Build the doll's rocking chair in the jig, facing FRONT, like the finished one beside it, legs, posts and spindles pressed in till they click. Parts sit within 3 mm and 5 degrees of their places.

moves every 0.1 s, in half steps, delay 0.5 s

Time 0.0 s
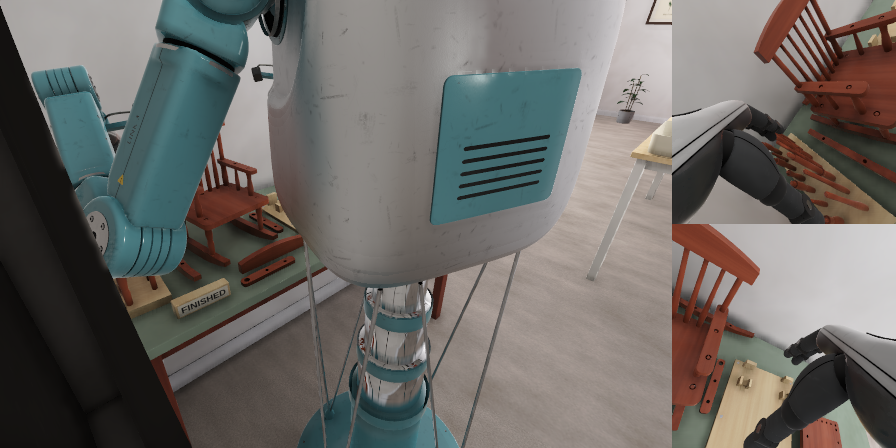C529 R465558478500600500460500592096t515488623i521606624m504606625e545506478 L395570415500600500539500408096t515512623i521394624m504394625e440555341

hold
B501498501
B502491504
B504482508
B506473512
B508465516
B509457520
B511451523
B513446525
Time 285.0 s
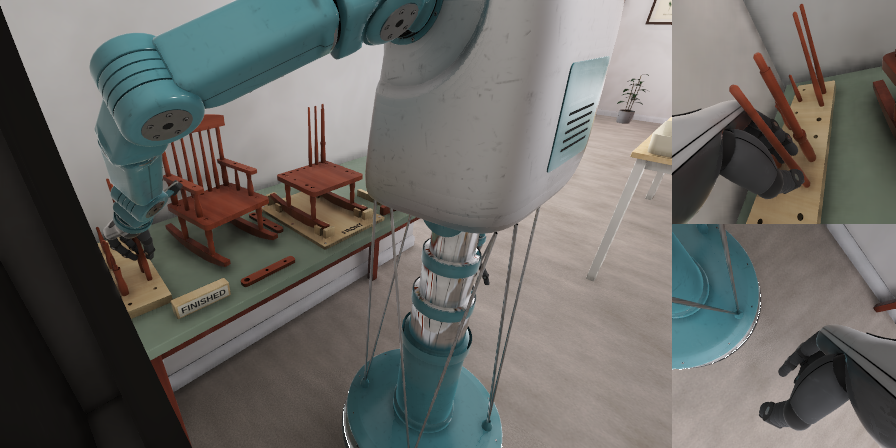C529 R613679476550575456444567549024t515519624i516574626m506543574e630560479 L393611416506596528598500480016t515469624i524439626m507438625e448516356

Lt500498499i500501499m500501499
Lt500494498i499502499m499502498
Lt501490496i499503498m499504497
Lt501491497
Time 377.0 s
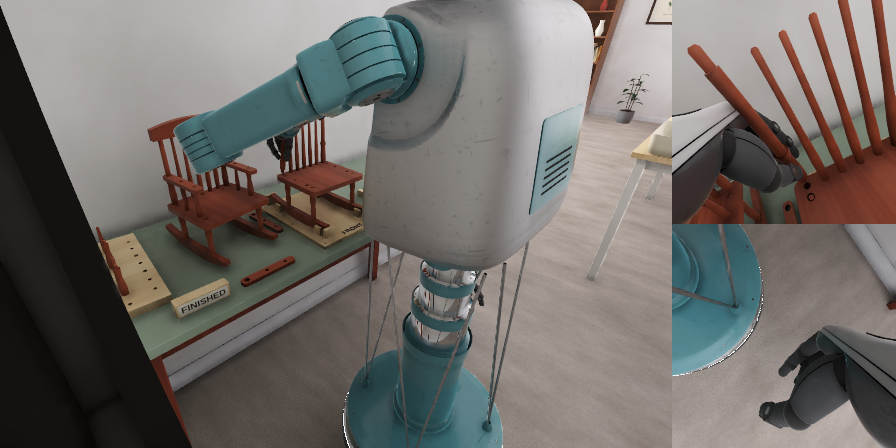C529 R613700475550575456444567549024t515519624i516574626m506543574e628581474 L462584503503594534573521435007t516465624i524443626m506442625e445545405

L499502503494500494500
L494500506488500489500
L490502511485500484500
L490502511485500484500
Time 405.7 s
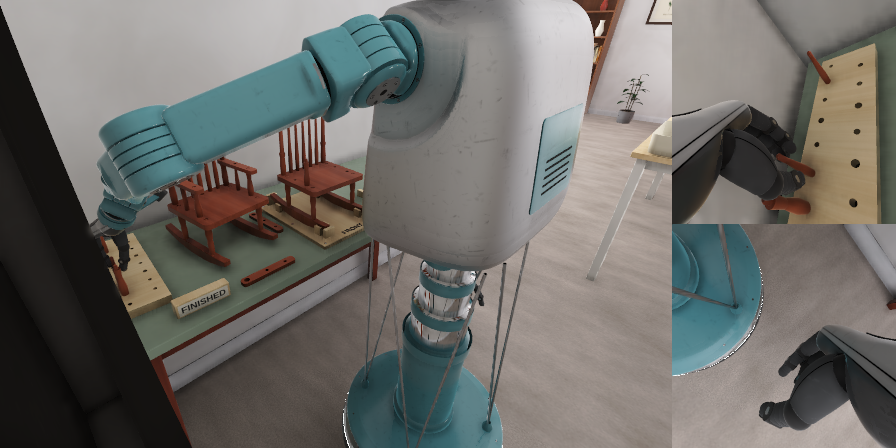C529 R613700475550575456444567549024t515519624i516574626m506543574e628581474 L379617411500600500599500488022t515472624i524434625m506435625e444535358

Li500504500
Lt500496500i500505500m500505500
Lt500496500i500505500m500505500
Li500505500m500505500
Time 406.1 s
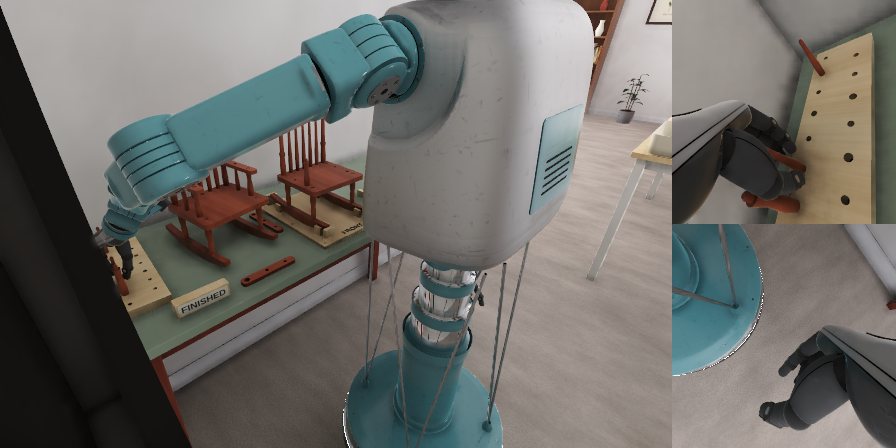C529 R613700475550575456444567549024t515519624i516574626m506543574e628581474 L379621411500600500599500488022t515472624i524434625m506435625e445537359

Lt500496500i500505500m500505500
Lt499496500i500505500m500505500
Lt499500500i500501500m500501500
Lt500496499i499502499m500501499
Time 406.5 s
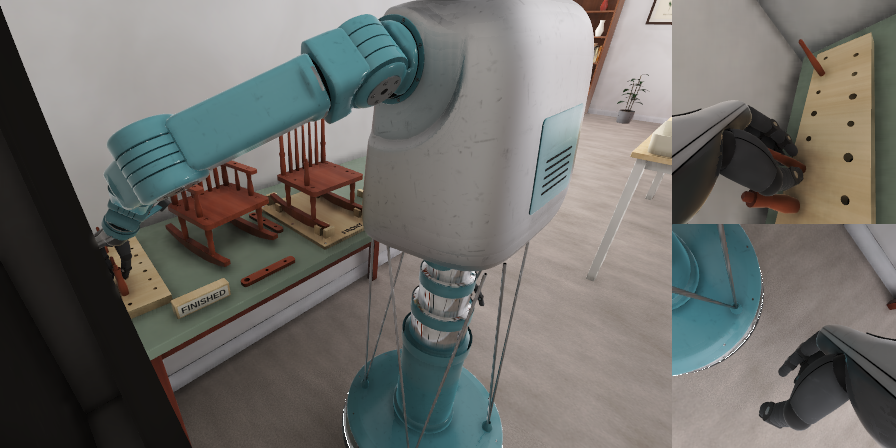C529 R613700475550575456444567549024t515519624i516574626m506543574e628581474 L379621411500600500599500488011t516467624i524440625m506441625e445537359

Lt501491496i499503498m500503497
Lt501493498i499502499m500503498
Lt501493498i499504499m500504499
Lm500504499
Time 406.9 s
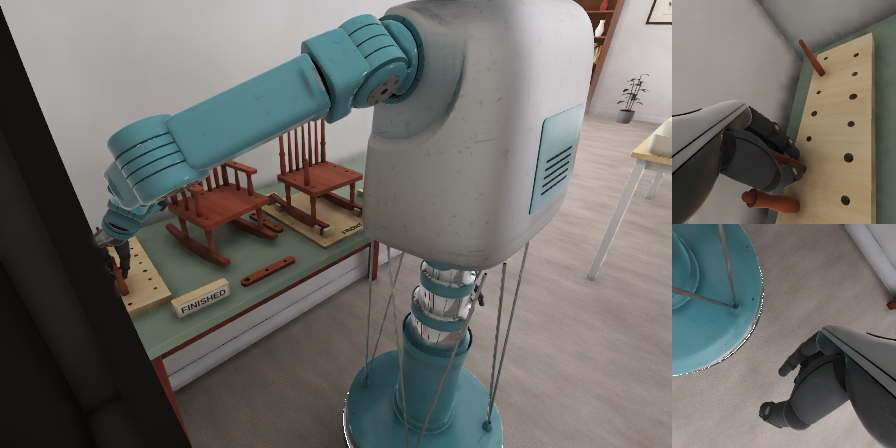C529 R613700475550575456444567549024t515519624i516574626m506543574e628581474 L379621411500600500599500488005t515464625i524444626m506445626e445537359

hold
Lt500493498
hold
Lt501492498
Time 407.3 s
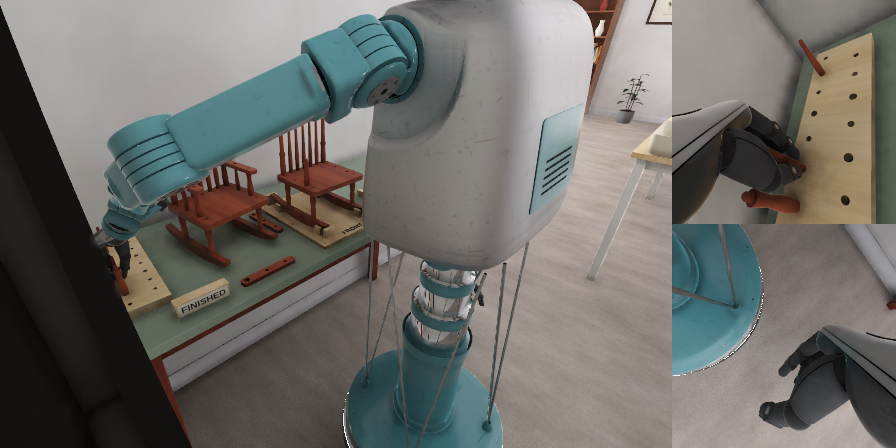C529 R613700475550575456444567549024t515519624i516574626m506543574e628581474 L379621411500600500599500488004t516463624i524444625m506445625e445537359

L500488500500502500500i499505498
L500466500498504501500
L501442502498512501500
L504422502497526499500
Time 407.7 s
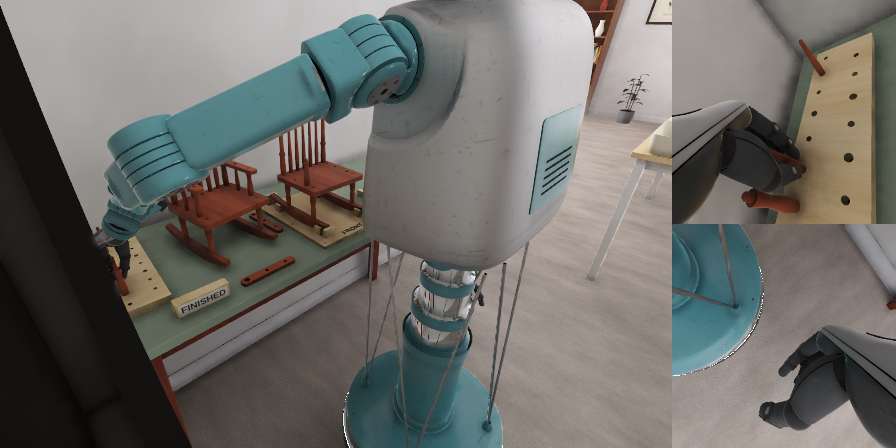C529 R613700475550575456444567549024t515519624i516574626m506543574e628581474 L379621411500600500599500488003t516463624i524444626m506446625e445537359

L506410506497534499500t501491497m499504498
L509406511498536501500t501490497m499505498
L515406516498538501500
L522408519497538499500m500504498
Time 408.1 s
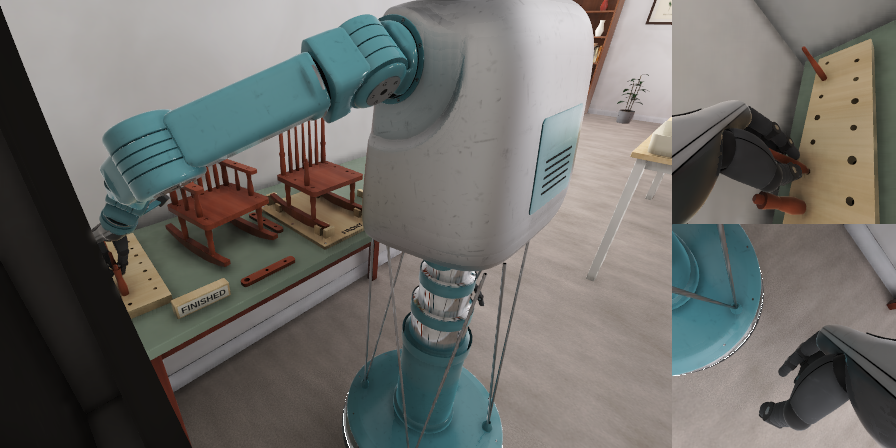C529 R613700475550575456444567549024t515519624i516574626m506543574e628581474 L379617411499600500599501486003t516463624i524445625m506446626e445536358

L531412525496538500500i499505498
L538414533497538502500
L547418543498538501500
L557426551498536501500
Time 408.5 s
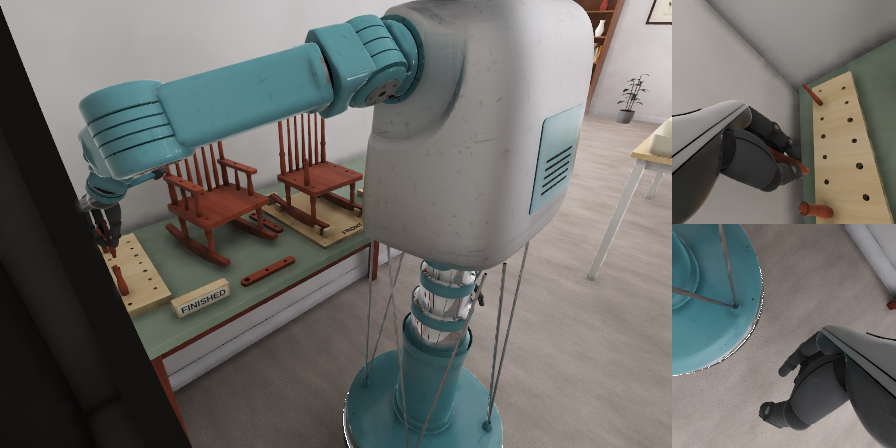C529 R613700475550575456444567549024t515519624i516574626m506543574e628581474 L380598413498600498593501463002t516463624i524445625m506446625e445526351

L566436557498536501500
L572444560498536501500
L576452563498538501500
L579462563498538501500
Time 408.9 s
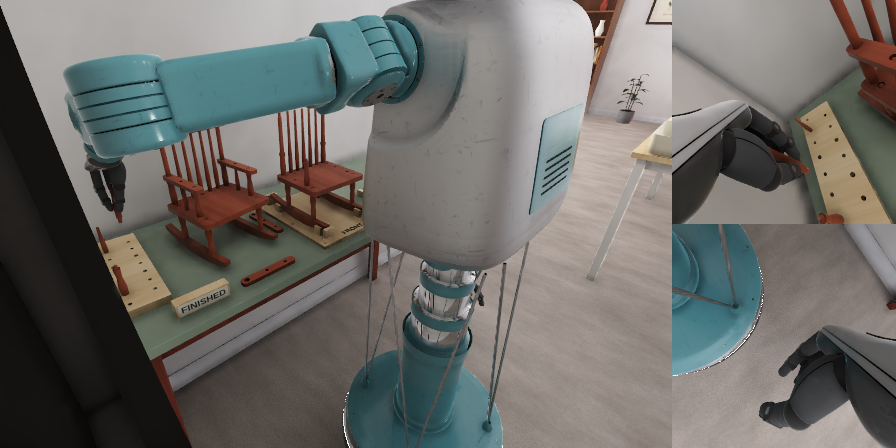C529 R613700475550575456444567549024t515519624i516574626m506543574e628581474 L387579419496600496579501439002t516462624i524445625m506446625e447518346

L581474562498538501500e485500524
L583484563498538501500e484506527
L583490563499538503500e483514533
L585500562499538503500e482520538
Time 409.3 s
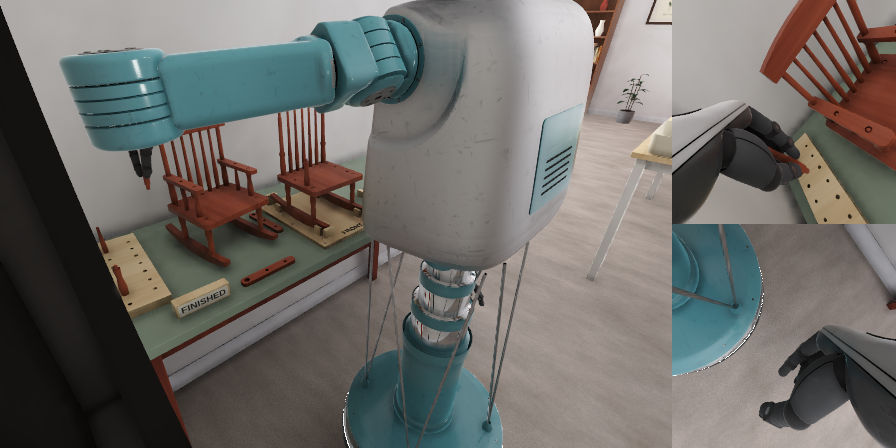C529 R613700475550575456444567549024t515519624i516574626m506543574e628581474 L402566431493600496560501420002t516462624i524445625m506446625e447516345

L583504563499536503500e480520546
L583508565499536503500
L584510567501538502500
L584516567501538502500
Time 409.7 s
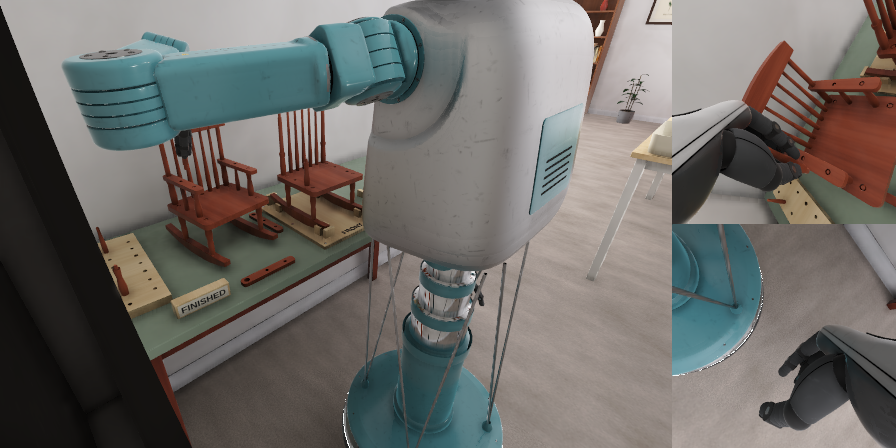C529 R613700475550575456444567549024t515519624i516574626m506543574e628581474 L419561444490599497535501406002t516462624i524445625m506446625e444517350

L581522567501538502500
L577526567499538503500
L568530565501538502500
L561536561502538503500
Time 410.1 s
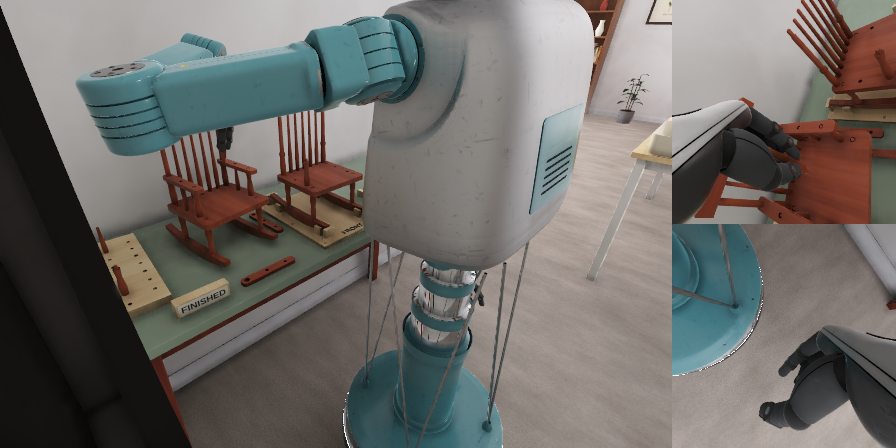C529 R613700475550575456444567549024t515519624i516574626m506543574e628581474 L437562457487599500509501400002t516462624i524445625m506446625e440522360

L553542556502538503500e501524561
L549544554502538503500
L543546551502538503500
L539548549503538501500
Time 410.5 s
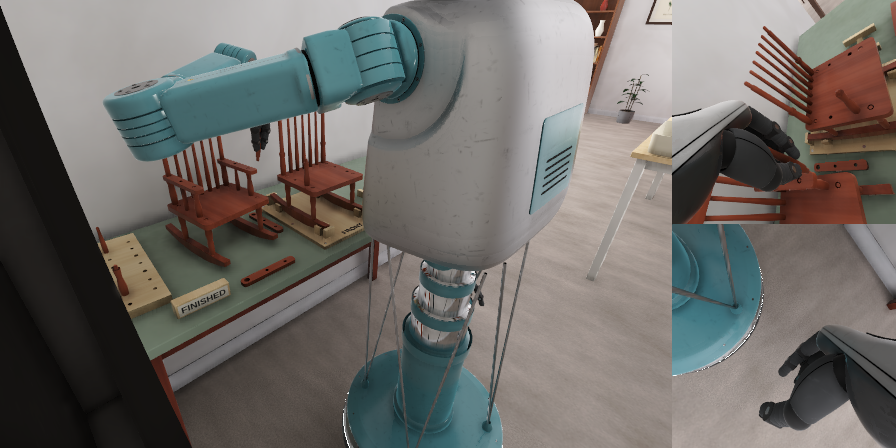C529 R613700475550575456444567549024t515519624i516574626m506543574e628581474 L454566471486599504481501402002t516462624i524445625m506446625e437528375

L534546545503534501500
L527540538502528503500
L516528525501520502500
hold
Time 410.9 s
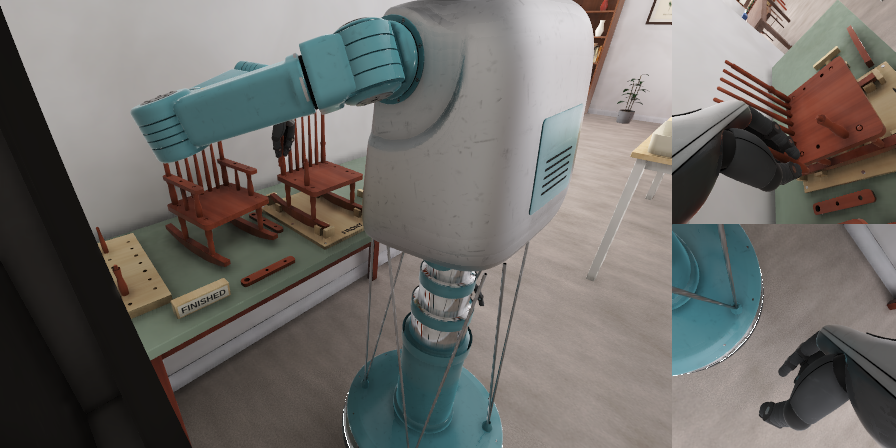C529 R613700475550575456444567549024t515519624i516574626m506543574e628581474 L465575484485599509454501411002t516462624i524444625m506446625e438534389

L501502502
hold
hold
L498510501t500490497i498506498
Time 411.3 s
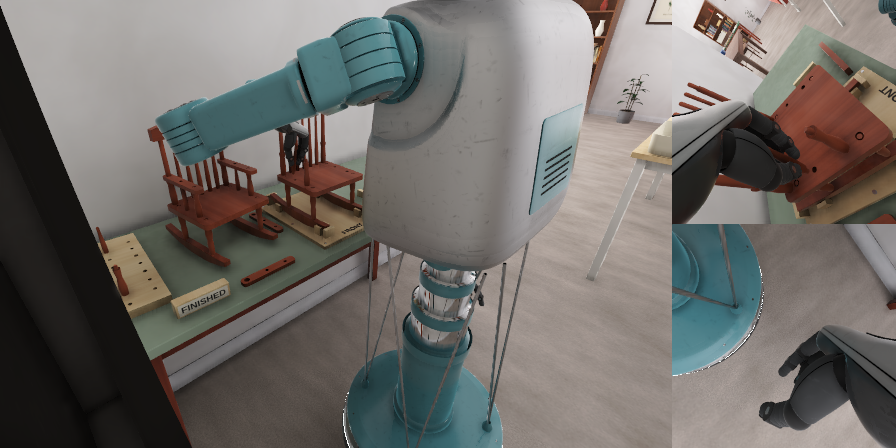C529 R613700475550575456444567549024t515519624i516574626m506543574e628581474 L471584492486598513435501424002t516462624i524444625m506446625e441539400

L496520500501500497500t500489496m500505498
L496518500i498507498
L498510501
L502504499
L503504498
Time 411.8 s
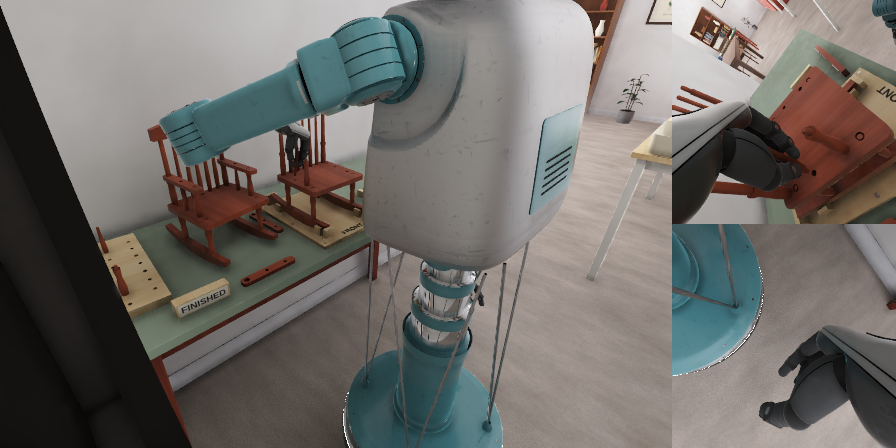C529 R613700475550575456444567549024t515519624i516574626m506543574e628581474 L472585493487598514433501426002t516462624i524444625m506446625e441540402

L502504496
hold
L498502501494500494500
L494502506488500489500
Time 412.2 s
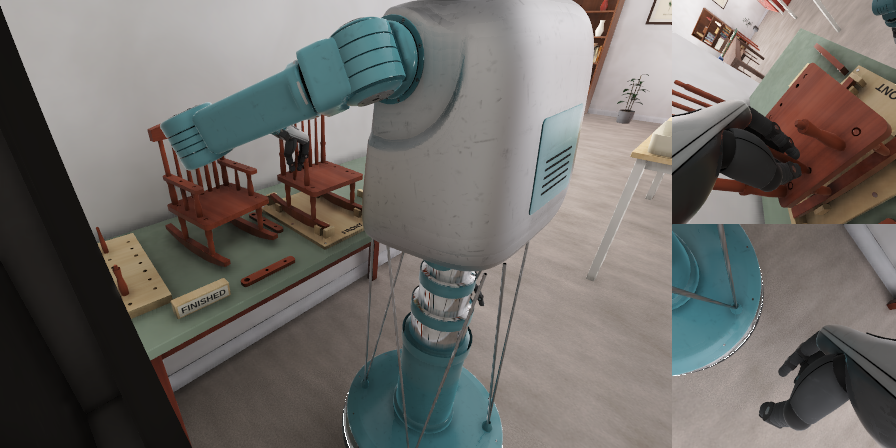C529 R613700475550575456444567549024t515519624i516574626m506543574e628581474 L471588493488598514433503426002t516462624i524444626m506446625e442541401

L491502508484500486500
L491502508484500486500
L493504507487500487500
L496506505492500491500
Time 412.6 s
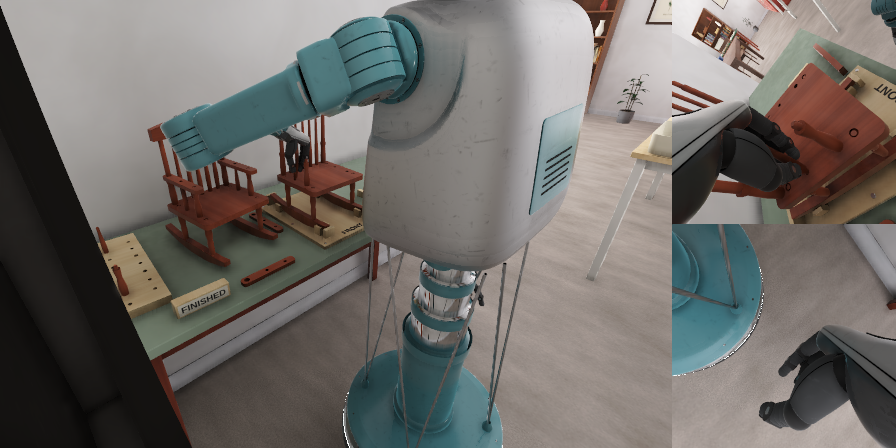C529 R613700475550575456444567549024t515519624i516574626m506543574e628581474 L472589493488598514433503426002t516462624i524445626m506446625e442542401

L497506502495500496500
hold
L500504500
hold
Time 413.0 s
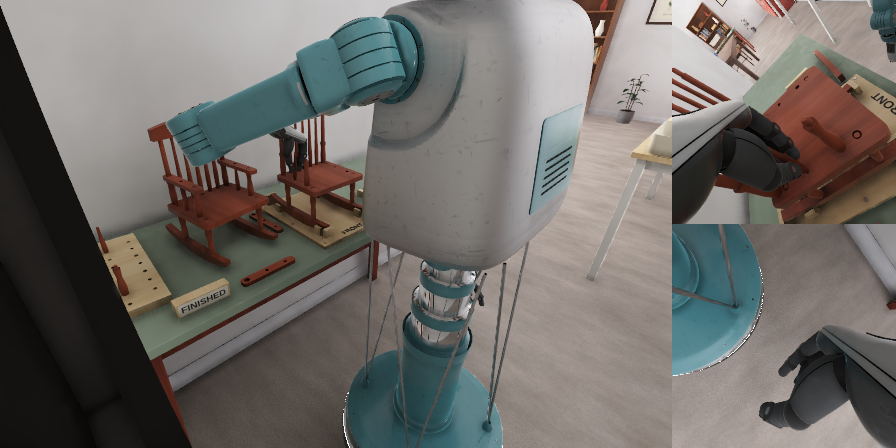C529 R613700475550575456444567549024t515519624i516574626m506543574e628581474 L471589494497600504433501425002t516462624i524445626m506446625e443541406

hold
L500506500
L500510500
L499512498
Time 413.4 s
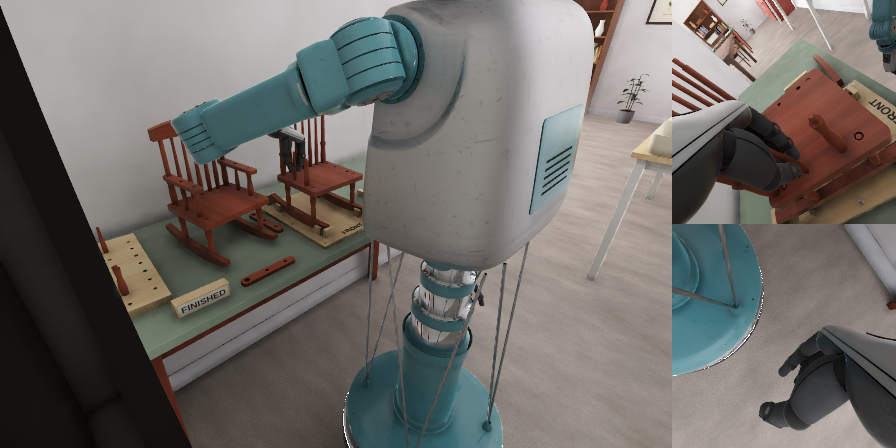C529 R613700475550575456444567549024t515519624i516574626m506543574e628581474 L470589495501600500433501425002t516462624i524445626m506446625e444541408

L499510498t500492498i499505498m500504498
Lt500497499i500502499m500501499
Lt500501500i500499500m500499500
Lt500501500i500498500m500498500
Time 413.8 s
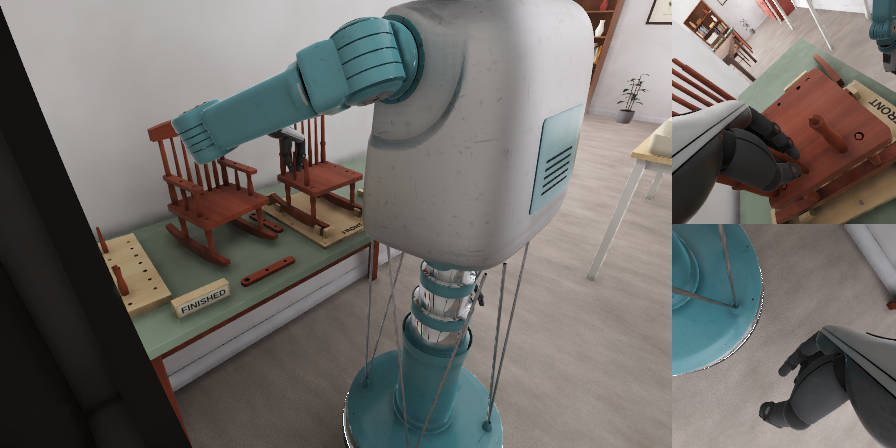C529 R613700475550575456444567549024t515519624i516574626m506543574e628581474 L470590495501600500433501425002t516462624i524445626m506446625e444541408

Lt500502500i499498500m500498500
Lt500502500i499498500m500497500
L500502500t500505500i500494500m500492501
Lt500508500i500491500m500488500
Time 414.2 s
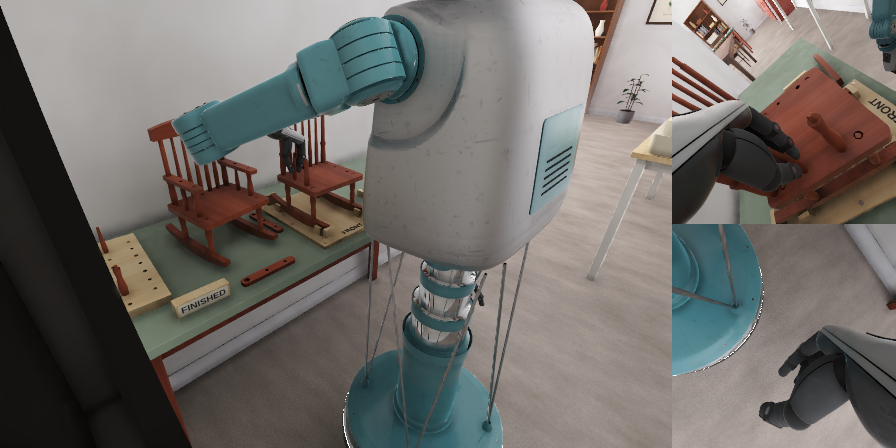C529 R613700475550575456444567549024t515519624i516574626m506543574e628581474 L470590495501600500433501425003t516463624i524444625m506446625e444542408

Lt500505500i500493500m500492500
Li500497500m500497500
L500496500
L500480500i500501500
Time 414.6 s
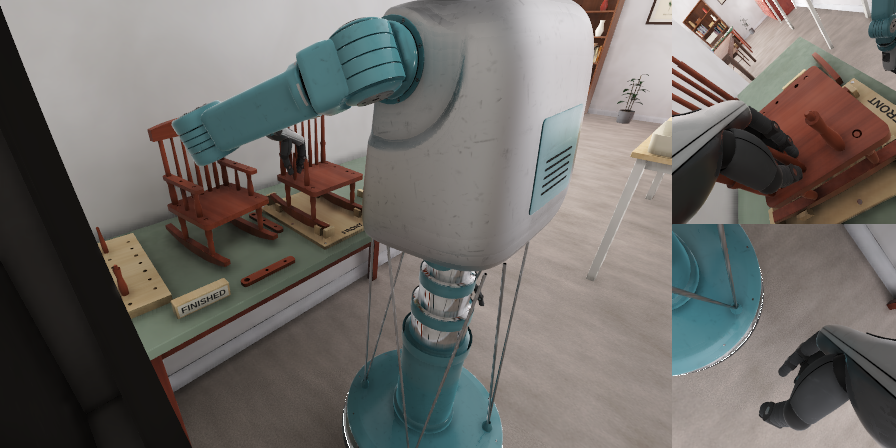C529 R613700475550575456444567549024t515519624i516574626m506543574e628581474 L470591494501600500433501425008t515465624i524441626m506443625e444542408

L500460500
L500448500
L501444502e488468503
L498442508
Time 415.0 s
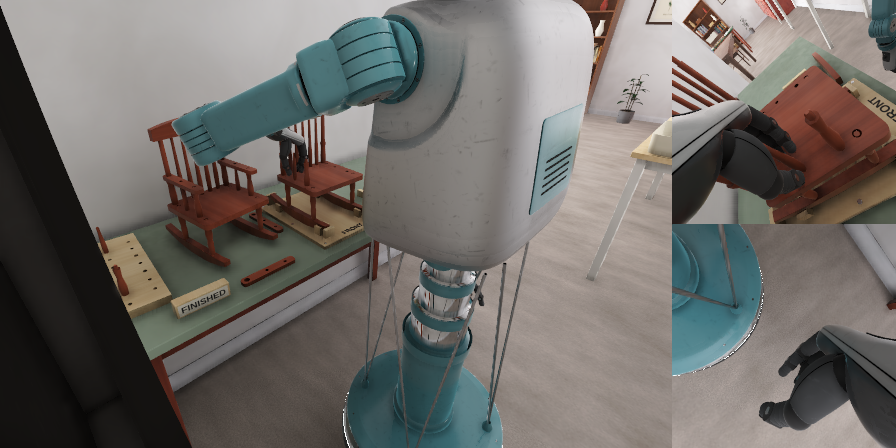C529 R613700475550575456444567549024t515519624i516574626m506543574e628581474 L470591494501600500433501425022t515471624i524434626m506434625e444542408

L500442514501500502500
L514458517
L526478511501500502500
L520492506
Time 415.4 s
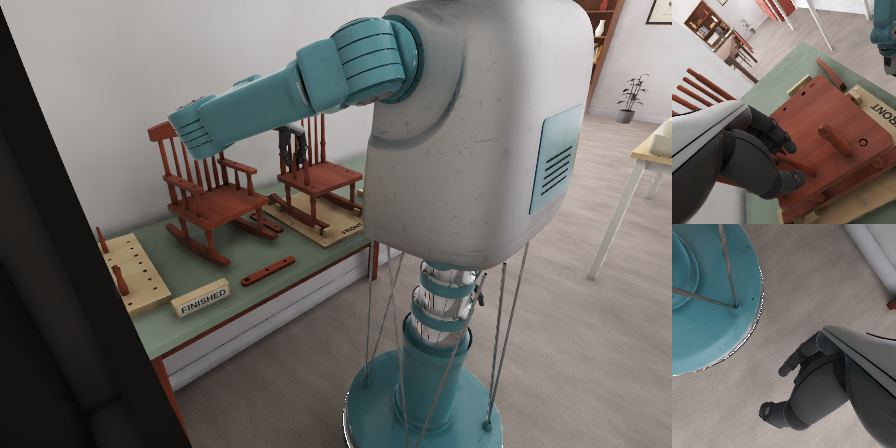C529 R613700475550575456444567549024t515519624i516574626m506543574e628581474 L470583494501600500434501425022t515471624i524435626m506434626e443539408

L508498502
hold
hold
L501512502
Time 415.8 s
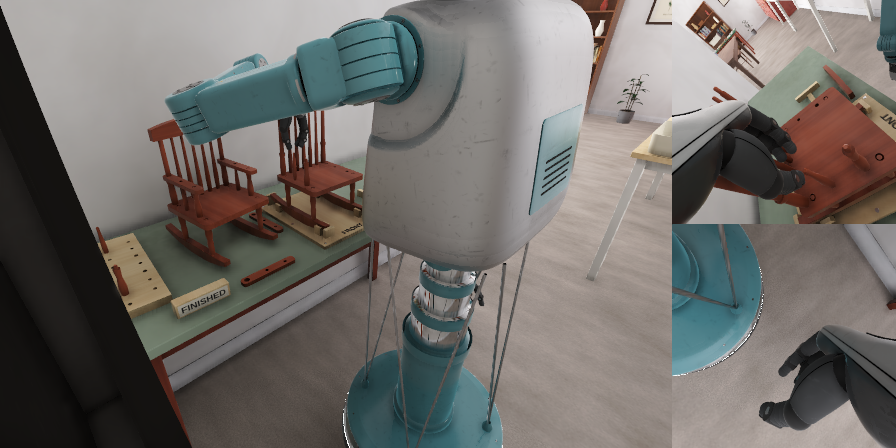C529 R613700475550575456444567549024t515519624i516574626m506543574e628581474 L472573497500600501434501425022t515471624i524435626m506434626e441533411

L503520505497500499500
L502520503
L501516502
L500512500
L499512498t500501500
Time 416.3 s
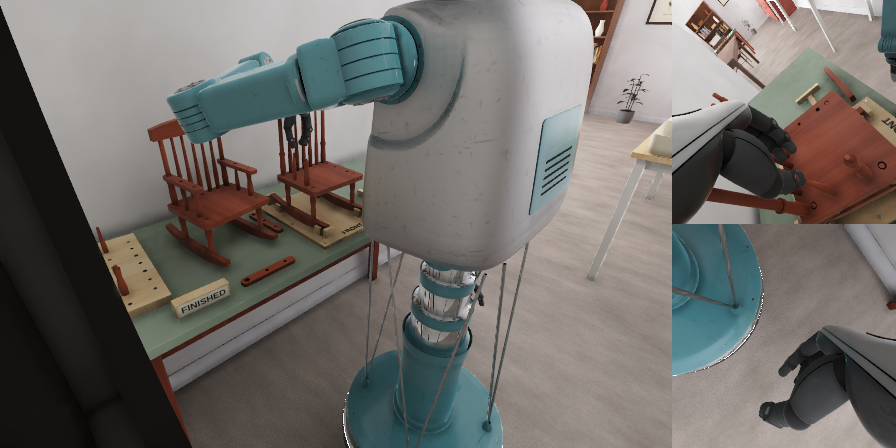C529 R613700475550575456444567549024t515519624i516574626m506543574e628581474 L474572498500600501434500425022t515471624i524435626m506434626e442533412

L497516499
L497518499t500503501
L497522499
L497526499t500505502
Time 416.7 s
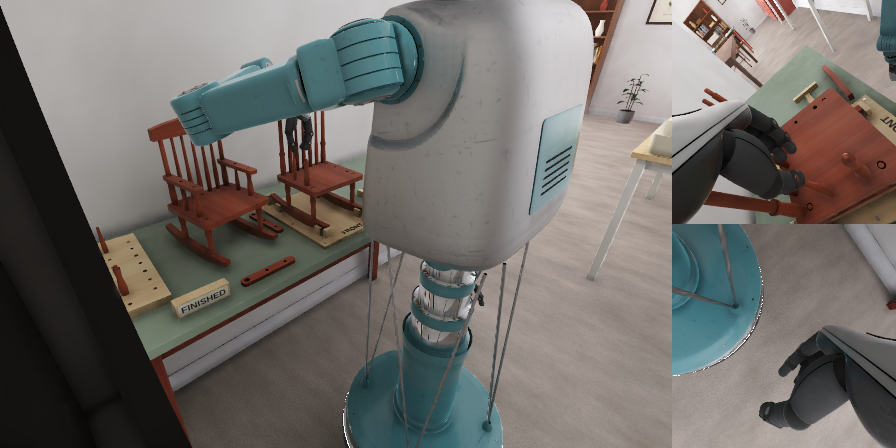C529 R613700475550575456444567549024t515519624i516574626m506543574e628581474 L474575498500600500434500425021t515471624i524435626m506434626e442535413

L499528498t501506502
L498514501t500504501
hold
L500502500t499500500
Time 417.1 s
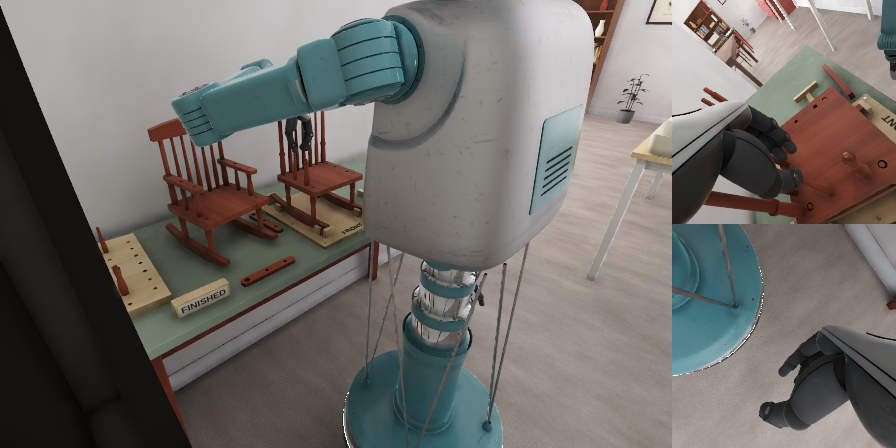C529 R613700475550575456444566549024t515519624i516574626m506543574e628581474 L474576499500600500434500425019t515469623i524435626m506434626e443535413

hold
Lt499498500
Lt499498499
L500496500t499497499
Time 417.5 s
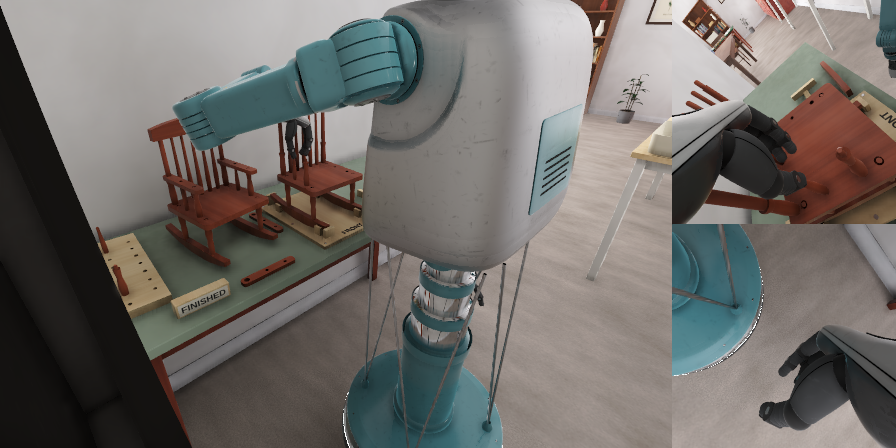C529 R613700475550575456444567549024t515519624i516574626m506543574e628581474 L474580498500600499434500425024t516474625i524435626m506434626e443537413

L500490500
L500484500
L500478500t499498499
L500474500t499498499
L498470501
L500476500
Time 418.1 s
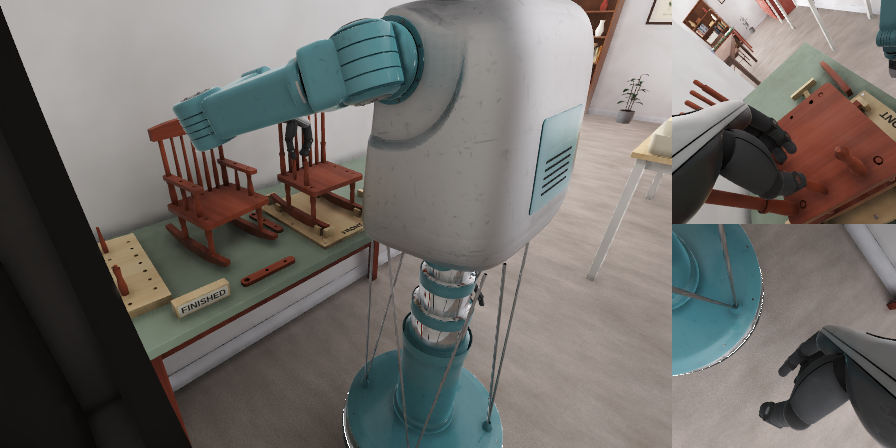C529 R613700475550575456444567549024t515519624i516574626m506543574e628581474 L474580498500600499434500425024t516473625i524435626m506434626e443537413

L500488500t500501501
hold
hold
hold
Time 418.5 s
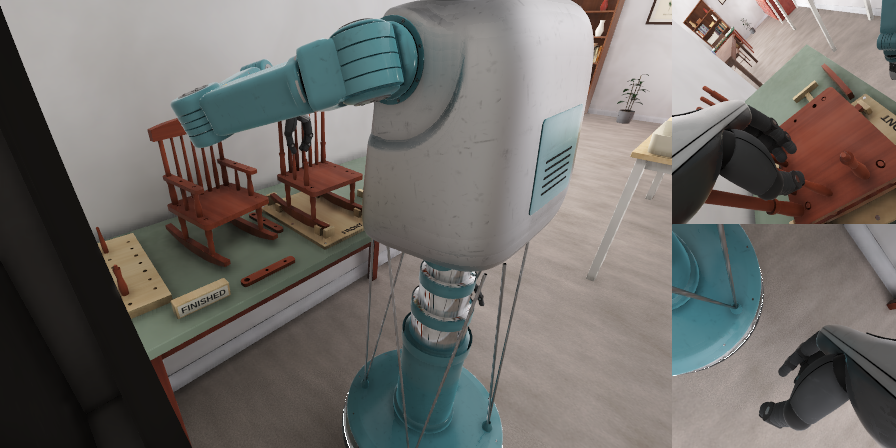C529 R613700475550575456444567549024t515519624i516574626m506543574e628581474 L474576498500600500434500425022t515471624i524435626m506434626e443535413

L500478500
L500460500
L502468499
hold
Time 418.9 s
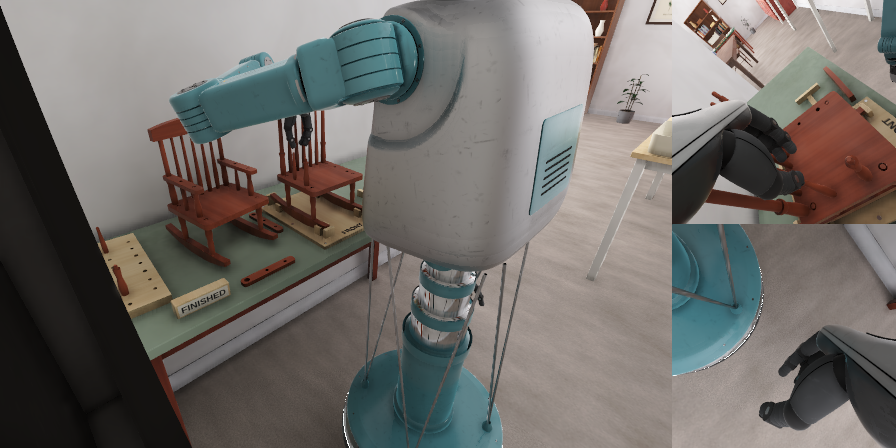C529 R613700475550575456444567549024t515519624i516574626m506543574e628581474 L474572498500600500434500425022t515472625i524435626m506434626e442533413

hold
L498500501
hold
L499516506
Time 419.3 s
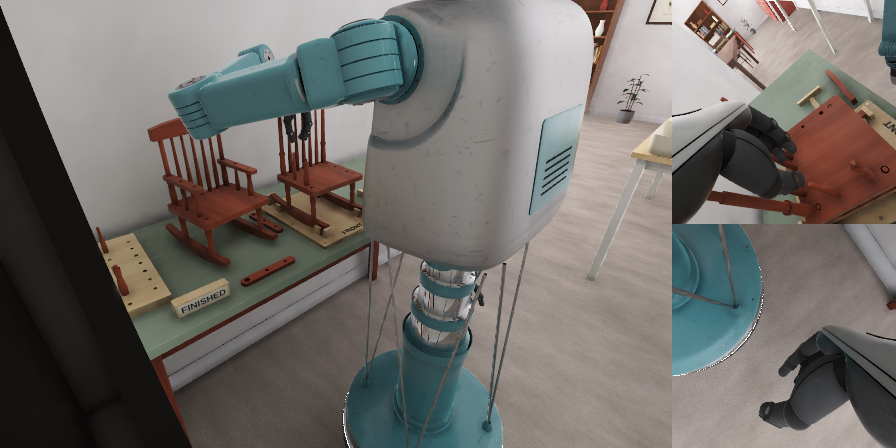C529 R613700475550575456444567549024t515519624i516574626m506543574e628581474 L474567498500600500434500425022t515472625i524435626m506434626e442532414

L498546511
L498554511e508520502
L500536507503502501500e504510500
L501516502
L500512500500500500500
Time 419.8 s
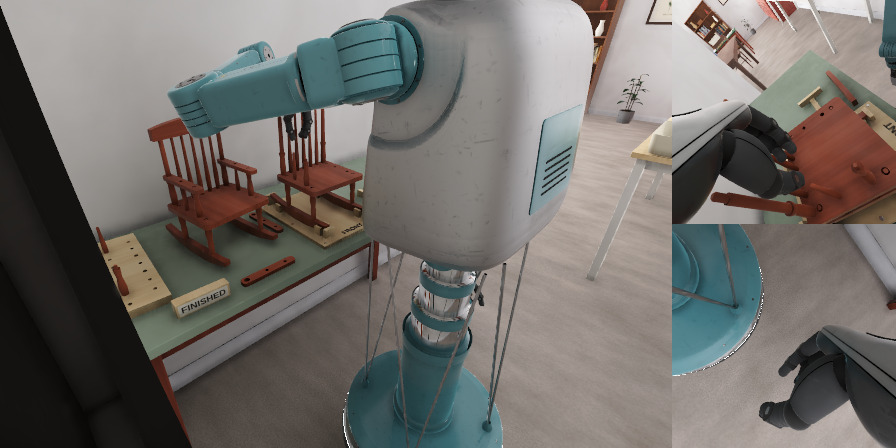C529 R613700475550575456444567549024t515519624i516574626m506543574e628581474 L474567498500600500434500425022t515472625i524435626m506434626e442531414

L501510497
L500514493t501500500
L501516490
L501520490
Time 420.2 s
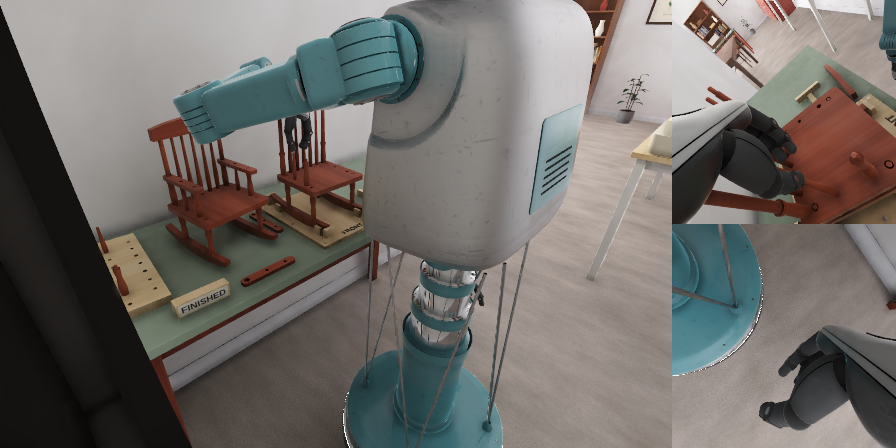C529 R613700475550575456444567549024t515519624i516574626m506543574e628581474 L473576500500600500433500426022t515472625i524435626m506434626e443534415

L500524493
L500526496t502504501
L500528496t502506501
Lt503507502
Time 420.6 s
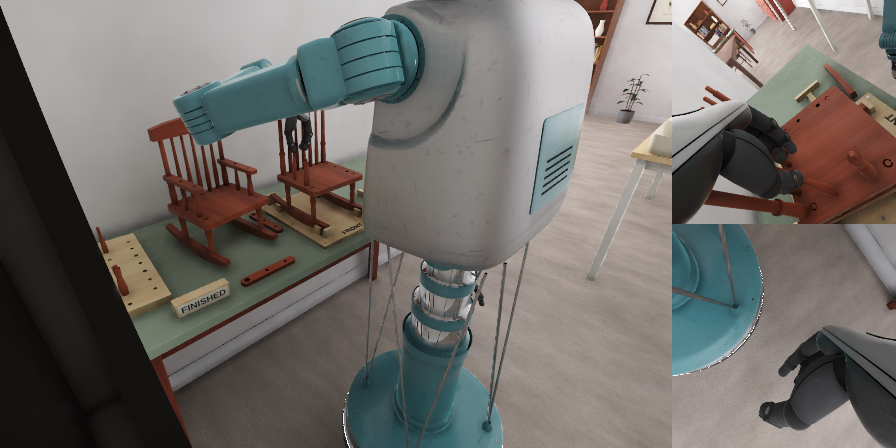C529 R613700475550575456444567549024t515519624i516574626m506543574e628581474 L473576500500600501433500425020t514470624i524435626m506434626e443534414

Lt503508503
Lt503509503
Lt503510503
Lt504511503
